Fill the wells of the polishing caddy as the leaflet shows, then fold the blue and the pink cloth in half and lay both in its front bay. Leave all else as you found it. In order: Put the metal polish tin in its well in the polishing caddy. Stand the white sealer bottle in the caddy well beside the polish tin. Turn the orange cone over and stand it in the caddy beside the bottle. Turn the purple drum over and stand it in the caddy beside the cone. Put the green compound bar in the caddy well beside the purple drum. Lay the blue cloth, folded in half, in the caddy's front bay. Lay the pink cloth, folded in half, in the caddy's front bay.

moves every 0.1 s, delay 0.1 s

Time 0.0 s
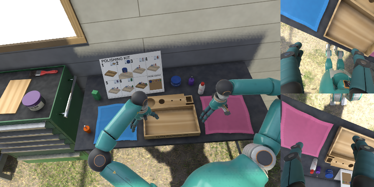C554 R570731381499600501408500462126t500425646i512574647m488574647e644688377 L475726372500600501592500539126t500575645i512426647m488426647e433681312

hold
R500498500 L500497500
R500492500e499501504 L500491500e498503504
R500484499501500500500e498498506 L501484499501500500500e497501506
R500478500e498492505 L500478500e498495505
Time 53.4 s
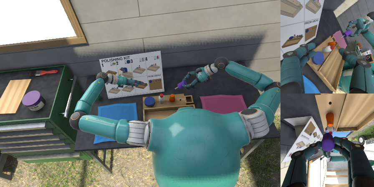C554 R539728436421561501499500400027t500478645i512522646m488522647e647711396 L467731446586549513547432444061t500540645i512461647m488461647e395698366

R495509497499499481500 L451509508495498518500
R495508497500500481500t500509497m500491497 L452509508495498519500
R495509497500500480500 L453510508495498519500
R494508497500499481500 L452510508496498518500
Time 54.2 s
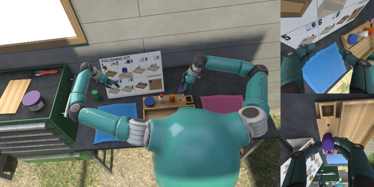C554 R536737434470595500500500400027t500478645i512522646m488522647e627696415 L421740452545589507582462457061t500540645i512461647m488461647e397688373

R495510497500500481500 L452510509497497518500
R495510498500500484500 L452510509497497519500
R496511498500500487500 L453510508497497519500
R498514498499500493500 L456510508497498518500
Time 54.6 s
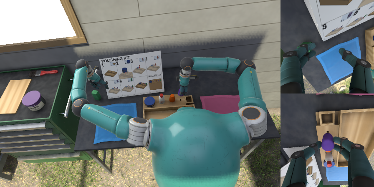C554 R534742433495600500500500400027t500478645i512522646m488522647e612691421 L399745455520598503591483463062t500540645i512461647m488461647e400688379

R499516499 L461510507498498516500
R500512500500500500500 L476512505499499510500
R500505500 L490514502500499505500
L497510501
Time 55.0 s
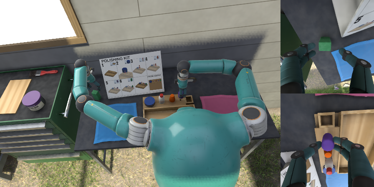C554 R534747432500600500500500400027t500478645i512522646m488522647e608693422 L385749457501600500594499465062t500540645i512461647m488461647e404689385

L499505500
L500502500
R500500500
hold
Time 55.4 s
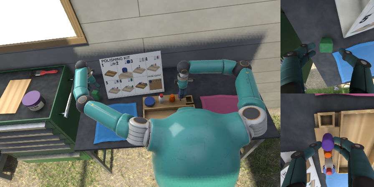C554 R534747432500600500500500400027t500478645i512522646m488522647e609693422 L384751457500600500594500466062t500540645i512461647m488461647e404690385

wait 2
R500501500
R499503501500499501500
R499504501501500502500
R500505500
R500505500
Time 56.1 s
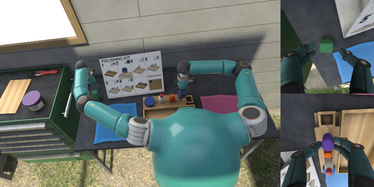C554 R534748433498600500501500400027t500478645i512522646m488522647e609694421 L385752457500600500594500466062t500540645i512461647m488461647e404690385

R500505500
R500505500
R500505500
R500505500
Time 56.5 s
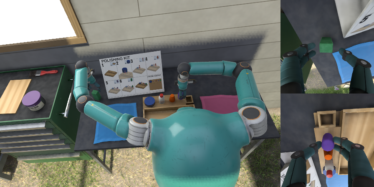C554 R534750433498600501500501400027t500478645i512522646m488522647e609696421 L385752457500600500594500466062t500540645i512461647m488461647e404690385

R500505500
R500505500
R500505500
R500505500
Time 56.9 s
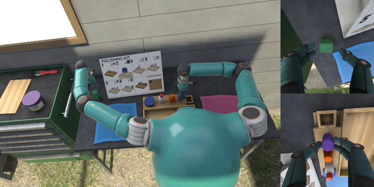C554 R534753433498600501500501400027t500478645i512522646m488522647e609697421 L385751457500600500594500466062t500540645i512461647m488461647e404690385

R500505500
R500505500
R500505500
R500504500
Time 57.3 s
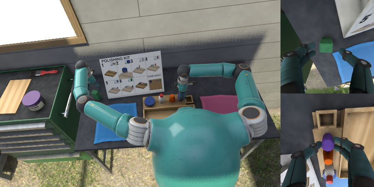C554 R534755433498600501500501400027t500478645i512522646m488522647e609698421 L385751457500600500594500466062t500540645i512461647m488461647e404690385

hold
hold
Rt500505499i500496499m500496499 L498510498499499500500t500499500i500501500m500501500
Rt500501500i500500501m500500501 L496519497t500495500i500503500m500504500
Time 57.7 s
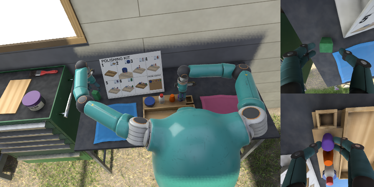C554 R534756433498600501500501400027t500478645i512522646m488522647e609699421 L385751457500600500594500466062t500540645i512461647m488461647e404690385

Rt500498500i500502500m500502500 L497522498500499500500t500497500m500503500
Rt500497500i500503500m500503500 L499517500t500495500i500505500m500505500
Rt500496499i500504499m500503499 L500510500t500496500i500505500m500505500
Rt500492500i500508500m500507500 Lt500495499i500503499m500504499
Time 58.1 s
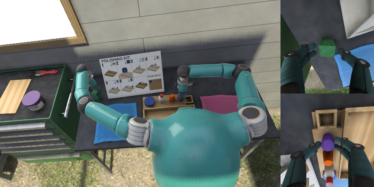C554 R534756433498600501500501400032t500476646i512524647m488524647e609699421 L383759457500600500594500467055t500537645i512464647m488464647e404694386

Ri500506500m500506500 Lt500498500i500502500m500502500
Rt500495500i500504500 Lt500497500i500503500m500503500
Ri500501500 Lm500503500
Lt500496500i500505500m500505500
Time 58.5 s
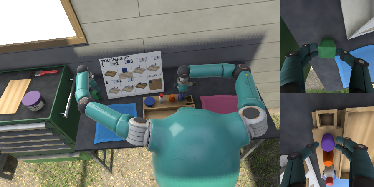C554 R534756433498600501500501400045t500469646i512531647m488530647e609699421 L383760457500600500594500467048t500533645i512468646m488468647e404694385

Lt500495500i500505500m500505500
Lm500505500
Lt500499500i500504500m500501500
Lt500497499i500502499m500503499
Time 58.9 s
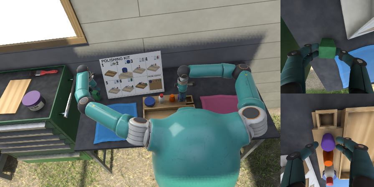C554 R534756433498600501500501400046t500468645i512531647m488531647e609699421 L383760457500600500594500467039t500529645i512472646m488472647e404694385

Lt500492498i500506499m500507498
Rt500496500i500504500m500504500 Lt500487497i500508498m500510498
R500497500 Lt500488497m500509498
R500493500 Lt500488497i500509498m500510498
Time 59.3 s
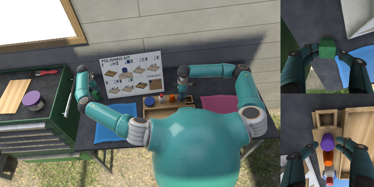C554 R534756433498600501500501400046t500468645i512531647m488531647e609699421 L383760457500600500594500467038t500528645i512473646m488473646e404694385

R500485500
R503478501
R517476501
R534478501
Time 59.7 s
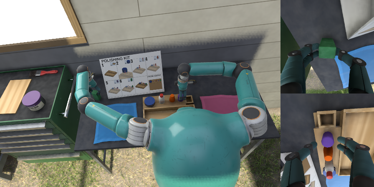C554 R534750433498600501500501400053t500464645i512534646m488534647e610695421 L383760457500600500594500467037t500527645i512473646m488473647e404694385

R545483502499500499500
R550488502e543487484
R551491502e544487480
R551491502
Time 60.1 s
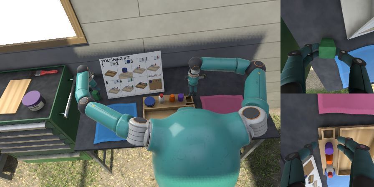C554 R552742434498600500500500400053t500464645i512534646m488534647e626690416 L383760457500600500594500467037t500527645i512473646m488473647e404694385

R551490502
R551490503
R551490502499500499500
R550490502
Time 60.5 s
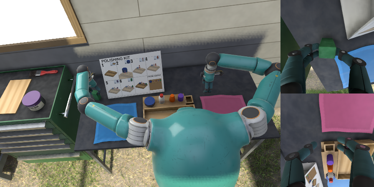C554 R574738435498600500500500400053t500464645i512534646m488534647e644685405 L383760457500600500594500467037t500527645i512473646m488473647e404694385

R550490503500500499500
R551491502500500499500
R549491502
R544491502500500499500
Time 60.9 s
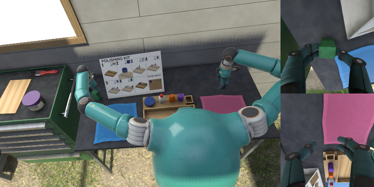C554 R596734436499600500501500400053t500464645i512534646m488534647e656680391 L383760457500600500594500467037t500527645i512473646m488473647e404694385

R533493502
R522496501
R511498500
hold
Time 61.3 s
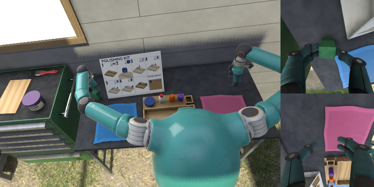C554 R610731437500600500501500400053t500464645i512534646m488534647e662676382 L383760457500600500594500467037t500527645i512473646m488473647e404694385

hold
hold
L500487500
L500473500
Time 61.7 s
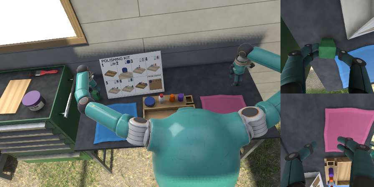C554 R611731437500600500501500400053t500464645i512534646m488534647e662676381 L383760456500600500594500467037t500527645i512473646m488473647e404694385

L500457501
L501449500
L505444499
L513447498500501500500
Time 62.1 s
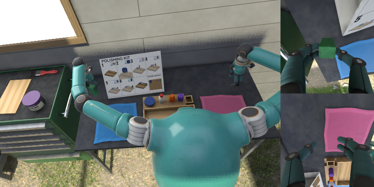C554 R611731437500600500501500400053t500464645i512534646m488534647e662676381 L384741457500600500594500467037t500527645i512473646m488473647e403687385

L528458496500506500500
L542472493499511500500
L552486491499513500500
L555495491500512500500e497494494
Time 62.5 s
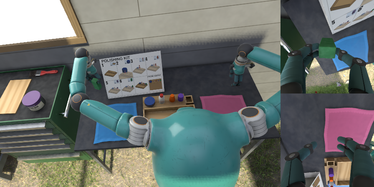C554 R611731437500600500501500400053t500464645i512534646m488534647e662676381 L398725455500600500590500457037t500527645i512473646m488473647e402679382

L556499491500512499500e499496497
L556499491500512499500
L556501491499512499500
L556500492499512500500
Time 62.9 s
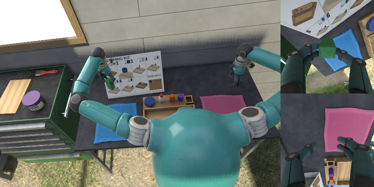C554 R611731437500600500501500400053t500464645i512534646m488534647e662676381 L422725451500600500581500441037t500527645i512473646m488473647e401678380

L556499492500512500500
L556499491500512499500
L555499491500512499500
L555500491500512499500
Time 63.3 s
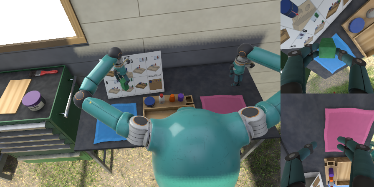C554 R611731437500600500501500400053t500464645i512534646m488534647e662676381 L443725448500600500571500429037t500527645i512473646m488473647e404680386

L556500492500512500500
L556500492500512500500
L556499492499512499500e525497527
L556499491499512499500e528491527
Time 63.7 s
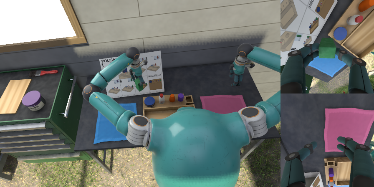C554 R611731437500600500501500400053t500464645i512534646m488534647e662676381 L467725445499600500557501418037t500527645i512473646m488473647e413683397

L555499491500512500500e532495527
L555500491500512500500
L556499491500512499500e538496526
L556500491500512499500e540490524
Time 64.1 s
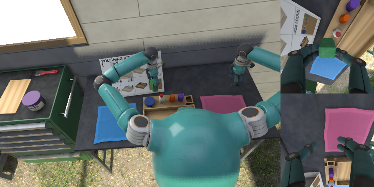C554 R611731437500600500501500400053t500464645i512534646m488534647e662676381 L495725441500600500539500408037t500527645i512473646m488473647e426681409

L556499492500512500500e544492522
R500499500500500500500 L556498492500512500500e547497519
L556500491500512499500e548499516
L555500491500512499500
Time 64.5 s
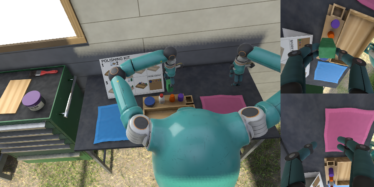C554 R611731437500600500501500400053t500464645i512534646m488534647e662676381 L519725437499600499522500402037t500527645i512473646m488473647e446679419

L554501492500512500500
L551504492500512500500
L541511493500509499500
L528519496501506499500
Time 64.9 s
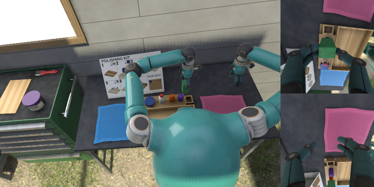C554 R611731437500600500501500400053t500464645i512534646m488534647e662676381 L542727434499600499504499400037t500527645i512473646m488473647e467678423

L515525498
L507528499
L503529500
L501528500
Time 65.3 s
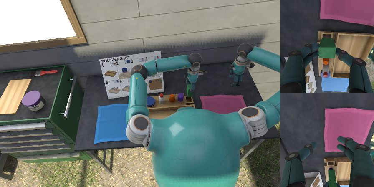C554 R611731437500600500501500400053t500464645i512534646m488534647e662676381 L548738433500600500501500400037t500527645i512473646m488473647e474684424

L500524499
L499519499
L500511500
L500505500
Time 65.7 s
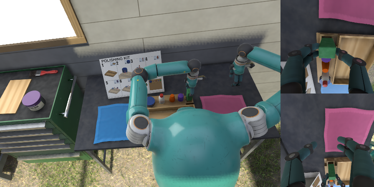C554 R611731437500600500501500400053t500464645i512534646m488534647e662676381 L548748433500600500501500400037t500527645i512473646m488473647e474690424

hold
hold
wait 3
L500500501
L501502502499500500500
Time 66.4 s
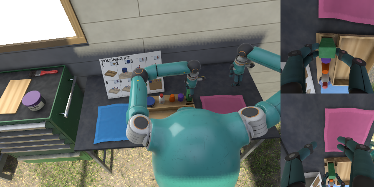C554 R611731437500600500501500400053t500464645i512534646m488534647e662676381 L548749433500600500501500400037t500527645i512473646m488473647e474690423

L501504502
L500505500
L500505500
L500504500
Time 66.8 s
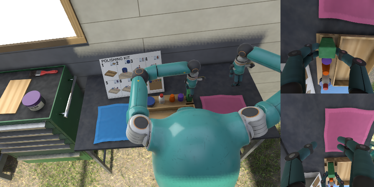C554 R611731437500600500501500400053t500464645i512534646m488534647e662676381 L548750434500600499501499400037t500527645i512473646m488473647e475691423

L500504500
L500505500
L500505500
L500505500
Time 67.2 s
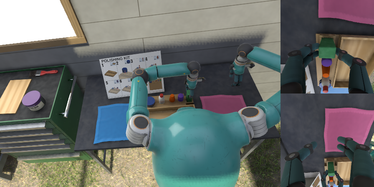C554 R611731437500600500501500400053t500464645i512534646m488534647e662676381 L548752434500600499501499400037t500527645i512473646m488473647e475693423

L500505500
L500505499
L500504500
L501504500
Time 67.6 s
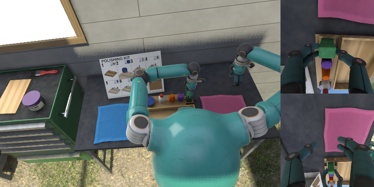C554 R611731437500600500501500400053t500464645i512534646m488534647e662676381 L548755434500600499501499400037t500527645i512473646m488473647e475694423

L500505500
L500505500
L500503500
hold
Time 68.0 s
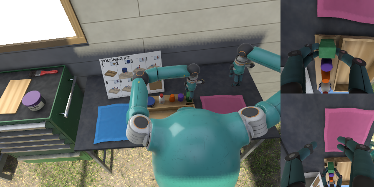C554 R611731437500600500501500400053t500464645i512534646m488534647e662676381 L548757434500600499501499400037t500527645i512473646m488473647e475695423

L500500500
hold
hold
R500488500 L500500499t500494498i500505499m500505499
R500474501 Lt500499500i500501500m500501500
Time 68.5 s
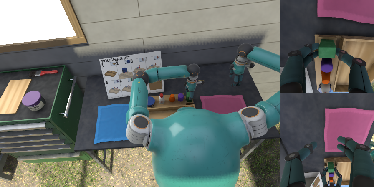C554 R611731437500600500501500400053t500464645i512534646m488534647e662676381 L548758434500600499501499400037t500527645i512473646m488473647e475695423

R500460501e497484501 Lt500502500i500498500m500498500
R499453500 Lt500503500i500497500m500497500
R494448498 Lt500503500i500496500m500496500
R487451494t500504500i500496500m500496500 Lt500499500i500499500m500499500
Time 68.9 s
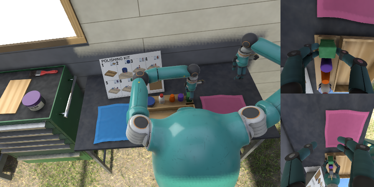C554 R611713437500600500501500400053t500464645i512534646m488535647e661671382 L548758433500600499500499400042t500530645i512471646m488471647e475695423

R474462487t500503500i500498500m500498500 L500497501t500507500i500493500m500493500
R461475481t500507499i500495499m500495499e487484514 L500493501m500493500
R454488477t500501500i500499500m500499500e485483515 L499484500
R452495475t500505499i500495499m500495499e483488518 L498475500t500496500i500504500m500504500
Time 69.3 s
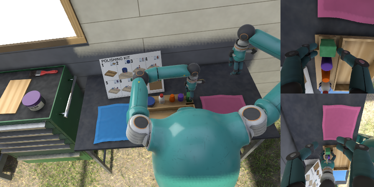C554 R598698430500600500501500400045t500469645i512531646m488531646e656665387 L548756434500600499501499400053t500536645i512465646m488465647e475695423

R451500476t500500501i500499501m500499501e480494523 L493465501i500504500m500505500
R449500479t500504500i500498500m500497500e475495528 L484461501t500497500i500503500m500503500
R447500484t500499501i500501501m500501501e468495532 L468472501t500497500i500502500m500502500
R446500490m500501500e462495533 L453488502t500493499i500506499m500506499
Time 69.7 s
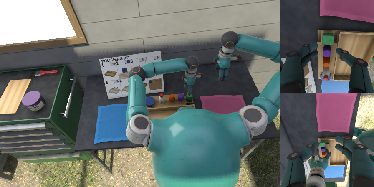C554 R580698421501600500501500400042t500470645i512529646m488529647e647660397 L545742434500600499501499400047t500532646i512468646m488468647e471687424

R445500498m500501500e457494532 L446496503t500498500i500502500m500502500
R445501505e453495530 L445500502t500501500
R447501511500499501500t500499500e452497526 L446501501
R449499517e451497521 L447499502t500502500
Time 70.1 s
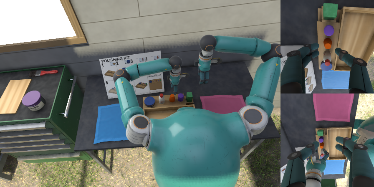C554 R554698420501600499501499400043t500470646i512530647m488530647e628658411 L520739434500600499501499400042t500530645i512471646m488471647e450686421

R451500522e451498518 L447500502
R452502525e451500515 L446501502
R454505525e453502511 L447500502
R457508523 L447499502
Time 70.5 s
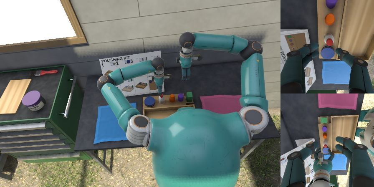C554 R532699429501600499502499400044t500469646i512530647m488530647e607658419 L497739435500600499501499400043t500531645i512470646m488470647e430685411

R468515518 L447500501500499500500
R478521512 L448501502
R487524507 L454504502
R493527504 L463509502
